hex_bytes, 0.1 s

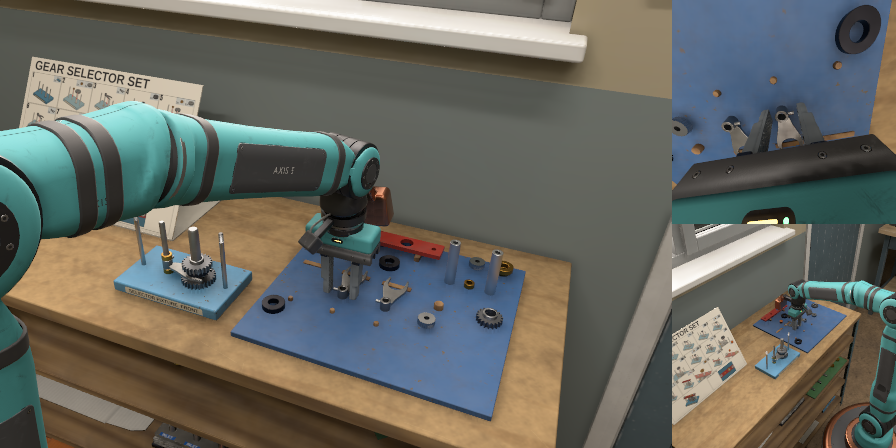R 26 591 766, 1 100 0, -92 1 38, 36. Base. Camera 619, 1 52 85, 100 -3 0

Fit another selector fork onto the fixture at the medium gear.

800800800800800800E47800800800
